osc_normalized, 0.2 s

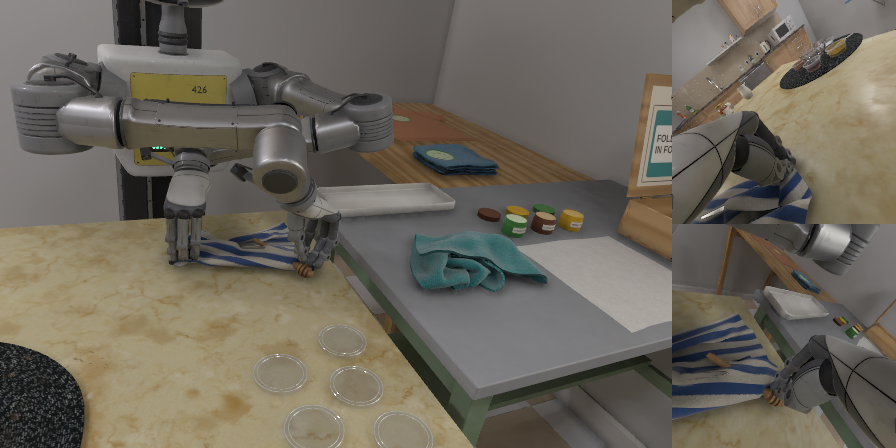R 628 94 797, 0 0 -100, -40 92 0, 0, tips 19 50 132, 27 54 135, 6 52 133, -11 55 131. L 519 -101 774, 16 -5 -99, -94 31 -17, 0, tips 19 -51 132, 25 -58 137, 6 -51 133, -11 -51 131. Base. Camera 1307 -284 1245, -76 48 -44, 48 87 13

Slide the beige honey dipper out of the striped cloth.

[0.000, 0.000, 0.000, 0.000, 0.000, 0.000, 0.99, -0.006, -0.103, 0.050, 0.018, 0.060, 0.032, 0.001, 0.026, 0.020, 0.000, 0.000, 0.000, 0.000, 0.000, 0.000, 0.000, 0.000, 0.000, 1.00, 0.000, 0.000, 0.000, 0.000, 0.000, 0.000, 0.000, 0.000, 0.000, 0.000, 0.000, 0.000, 0.000, 0.000, 0.000]
